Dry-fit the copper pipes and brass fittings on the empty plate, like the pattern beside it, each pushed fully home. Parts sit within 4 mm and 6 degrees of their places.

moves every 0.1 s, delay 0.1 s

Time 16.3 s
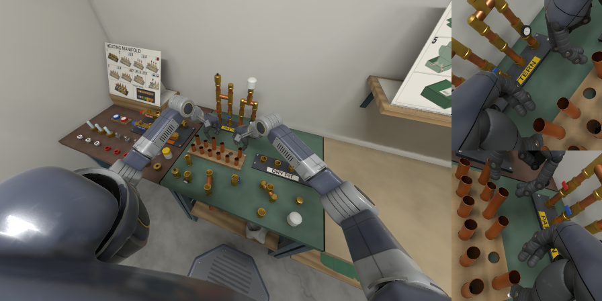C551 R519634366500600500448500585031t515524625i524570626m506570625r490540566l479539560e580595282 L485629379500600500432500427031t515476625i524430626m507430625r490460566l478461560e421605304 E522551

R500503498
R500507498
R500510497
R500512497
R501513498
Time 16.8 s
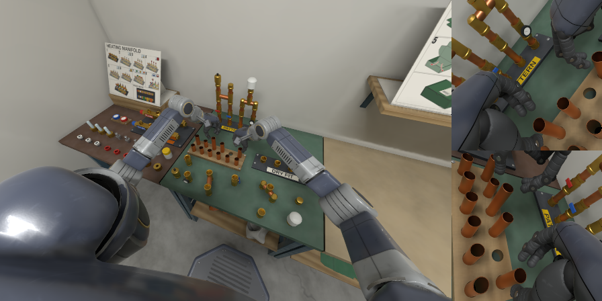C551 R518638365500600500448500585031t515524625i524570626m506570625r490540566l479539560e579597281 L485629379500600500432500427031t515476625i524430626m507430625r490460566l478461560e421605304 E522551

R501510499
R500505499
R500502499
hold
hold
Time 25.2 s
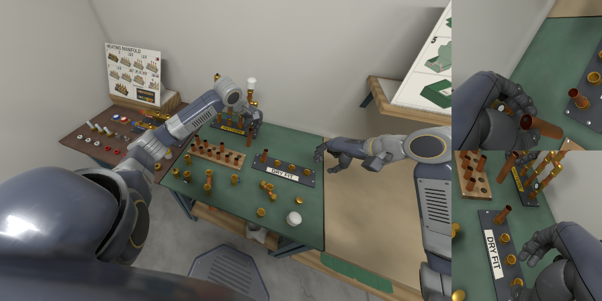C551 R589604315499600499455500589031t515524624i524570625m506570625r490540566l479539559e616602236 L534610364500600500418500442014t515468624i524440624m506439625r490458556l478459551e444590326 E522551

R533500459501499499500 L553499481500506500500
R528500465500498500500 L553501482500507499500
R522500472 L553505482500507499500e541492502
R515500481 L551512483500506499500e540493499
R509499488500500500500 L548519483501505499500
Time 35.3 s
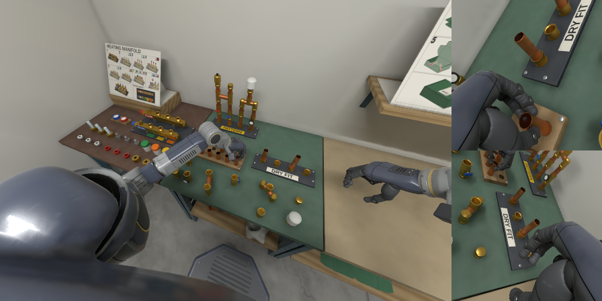C551 R599605297500600500447500585040t515519624i524575625m506575625r490540566l479539559e615606221 L514643354500600500415500447013t516467623i524439625m506437625r490460561l479460555e427612302 E522551

R451512499500483500500e494508509 L516461499500501500500r500499497l500500498e510481525
R445520499500481501500e488515511 L527460499500503500500e519478531
R444528499500480501500e484518510 L537465499500503500500e528476532
R446535498500480500500e481520508 L546473499500503500500r500499498l500499499e535477530
R449539498501481500500e478521506 L553482499500504500500e542479526
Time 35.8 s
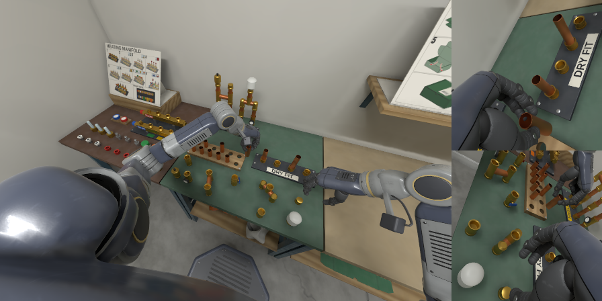C551 R571616296500600500421501562040t515519624i524575625m506575625r490540566l479539559e611610224 L529624355500600500413500451013t516466623i524439625m506437625r490459558l479460553e435601316 E522551

R450541498501482501500e478520505 L555491499500505499500e545482519
R450541499500482500500 L554499499501504499500r500499499l500499499e545487512
R453538499500484500500 L549508499501504499500e541492506
R460533498501486500500 L540517500e534497501
R470525498501489500500 L528524500500502500500
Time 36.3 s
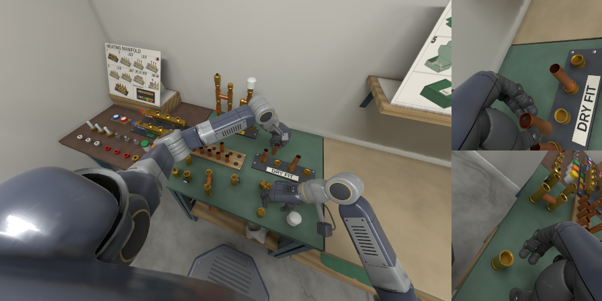C551 R542640295501600500404501530040t515519624i524575625m506575625r490540566l479539559e599620229 L560624355500600500409499458013t516466623i524439625m506437625r490458556l478459551e462591326 E522551

R480515499500493501500 L517527500501502500500
R489508499500497501500 L508524500
L502517499
L499509499
hold
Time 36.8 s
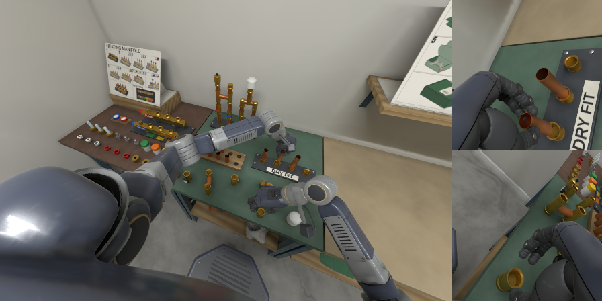C551 R536644295500600500403500523040t515519624i524575625m506575625r490540566l479539559e596622230 L565635355499600500408500460013t516466623i524439625m506437625r490458556l478459551e467595324 E522551

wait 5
R500500499
hold
hold
hold
R500502500 L499501499500500499500
R500504500 L499503499
R500505499 L499504498
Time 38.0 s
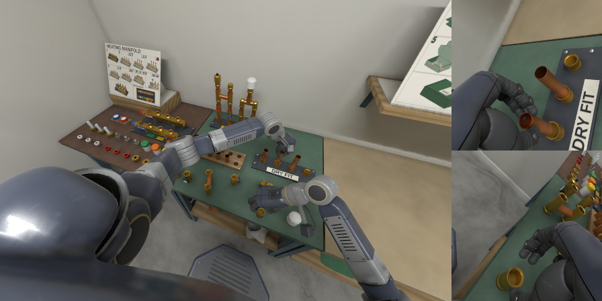C551 R537645295500600500403500523040t515519624i524575625m506575625r490540566l479539559e596622230 L565635355500600500408500460013t516466623i524439625m506437625r490458556l478459551e466595324 E522551

R500505499 L499504498501500499500
R500505499500499500500 L499503498
R499505499 L499504499500500499500
R499505499 L499504499
R500506500 L499504499
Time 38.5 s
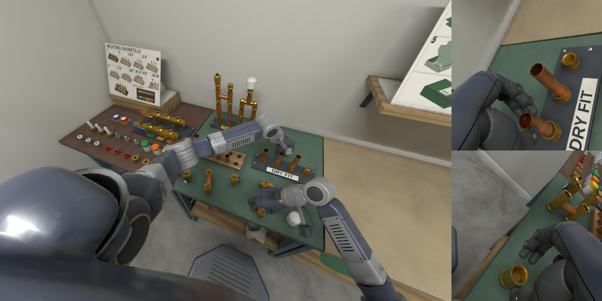C551 R537648295500600500403500522040t515519624i524575625m506575625r490540566l479539559e596622228 L565638355502600501408502460013t516466623i524439625m506437625r490458556l478459551e466597323 E522551

R500506500 L500505499
R500505499 L500505500
R499505499 L499505499
R499504499 L499505499
R499502499 L499505499
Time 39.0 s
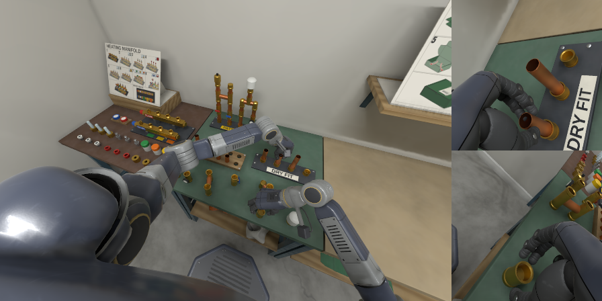C551 R537651295500600500403500522040t515519624i524575625m506575625r490540566l479539559e594623227 L565641355502600501408502460013t516466623i524439625m506437625r490458556l478459551e466599322 E522551

L500505499
R500500499 L500505499
L499504499
L499502499
hold
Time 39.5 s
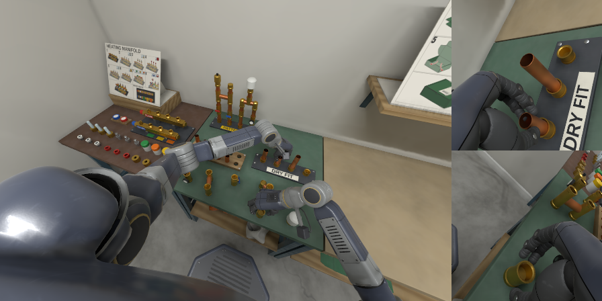C551 R537652295500600500403500522040t515519624i524575625m506575625r490540566l479539559e594623227 L565644355502600501408502460013t516467623i524439625m506437625r490458556l478459551e466600321 E522551

hold
Rt500508500i500492500m500492500 Lt500492498i499504499m500505498
Rt500511500i500488500m500489500 Lt500499500i500500501m500500501
Rt500502500i500497500m500498500 Lt500501500i500498500m500498500
Rt501506499i499498499m500498499r500500499l500500499 Lt500502500i500497500m500497500
Rt501512497i499496498m500496498r500500497l501500497 Lt500503499i500496499m500496499
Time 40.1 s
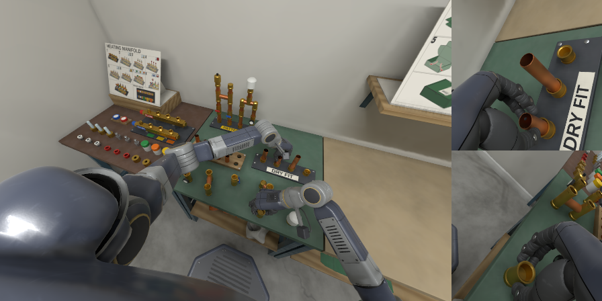C551 R537652295500600500403500522027t515526624i524567625m506568625r490540566l479539559e594623227 L565644355502600501408502460016t515468624i525438625m505436625r490458556l478459551e466600321 E522551

Rt502521495i499490498m500490497 Lt500506500i500494500m500494500r500501502l500501501
Rt502518495r500500497 Lt500506500m500496500r500502506l501503503
Rr500500497l501501497 Lt500505501i499496501r500500505l501502505
Rt501516495i498490497m500491497 Lr500501503l501501503
Rr500500497 Lm501500500r500500502l500500502
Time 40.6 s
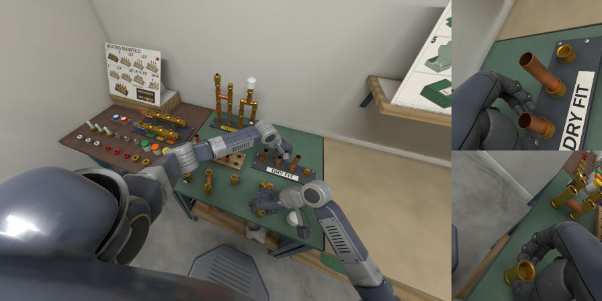C551 R537652295500600500403500522021t515530624i524567625m506566625r490540561l479540555e594623227 L565644355502600501408502460029t515475624i524431625m506430625r490459561l479461555e466600321 E522551

Rr500500497l500500498 L499497499t500501500r500500502l500499503
L499492499r500500502
R499498499 L499484500r500500502l500499503e499492505
R499494499t502517495r500501498l500501498 L498476500r500500502l500500502e498488507
R502486502500502500500 L492472500r500500502e495490507
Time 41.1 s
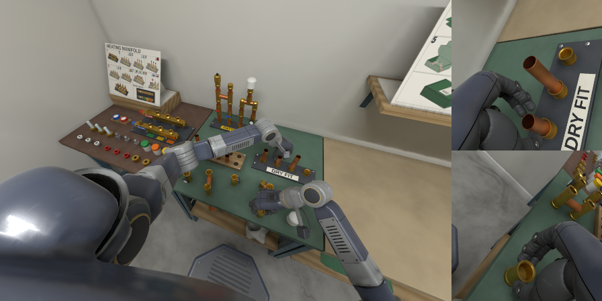C551 R537651295500600500403500522021t515530624i523566625m506566624r490540558l479540553e594623227 L565639355502600501408502460031t515476624i524430626m506430625r490459564l478460558e465597323 E522551

R506478507500504500500 L485472500500499500500e488493505
R512469514500507500500r499501499l500501499 L475477501500498500500r500501501e480497503
R518462521500511500500 L464485502500498500500e472502499
R524459528500515500500 L454492503500497501500e464507495
R528460534500517500500r500502499 L447497503499497501500e460510490
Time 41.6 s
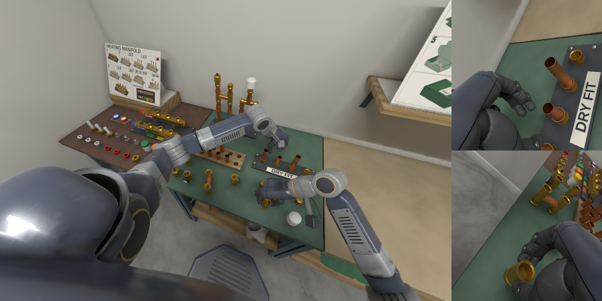C551 R544636303500600500407500536021t515529624i523566625m506566624r490541556l478542551e602616237 L551628356502600501410502457031t515476624i524430626m506430625r490460566l478460559e451597323 E522551

R532465538500519500500 L444500503499497501500e458512485
R535471540501521499500 L443501504500496501500e459511481
R536479541501521500500 L443505504500496501500e461512478
R536488542501521500500 L445511503499497501500e465513474
R536495542500521500500 L452518503499497501500e472514472
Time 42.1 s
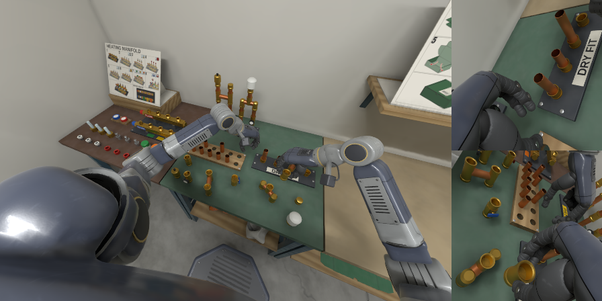C551 R563620326499600500427500568021t515529624i523566625m506566624r490543556l478542551e609605249 L520629358501600501413501451031t515476624i524430626m506430625r490460566l478460559e429604310 E522551

R535498540500521499500 L461523502e479514473
R531500535501519499500 L471521502499498501500
R526500528501515499500 L482514501
R519500520501511499500 L490508500
R512500512501507500500
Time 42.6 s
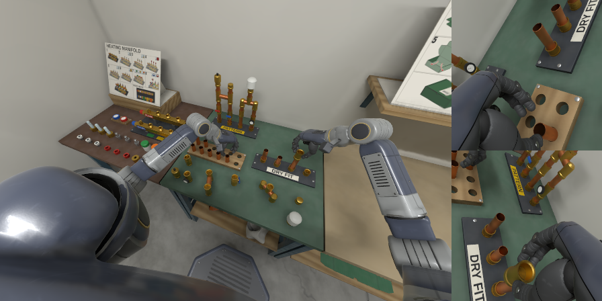C551 R579619346500600500455500589021t515529624i523566625m506566624r490543556l478542551e609599256 L503639359500600500415500448031t515476624i524430626m506430625r490460566l478460559e422610300 E522551

R506500505
R502500501500501499500
hold
hold
hold
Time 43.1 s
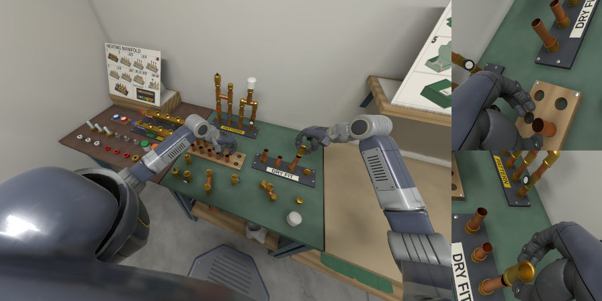C551 R581619349500600500459500591021t515529624i523566625m506566624r490543556l478542551e609599257 L503639359500600500415500448031t515476624i524430626m506430625r490460566l478460559e422610300 E522551

R500500499 L500501499
R500502499500500501500 L500503499
R500504499 L500504499
R501504499499500501500 L500505499
R501504499499500502500 L500505498
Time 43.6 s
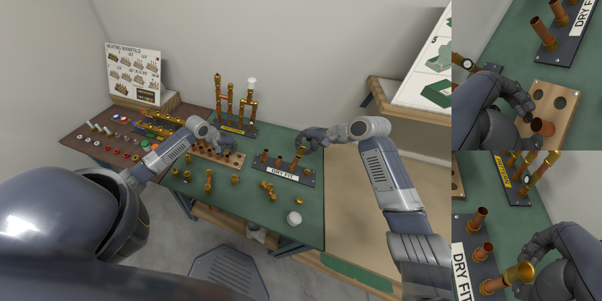C551 R582621349499600499459500591021t515529624i523566625m506566624r490543556l478542551e609599257 L503641359500600500415500448031t515476624i524430626m506430625r490460566l478460559e422611299 E522551

R500503499499500502500 L499505498
R500503499 L500505499
R500504499t501517495i499491498m499493498 L500505499
R500505499 L500505499
R500505499 L500505499
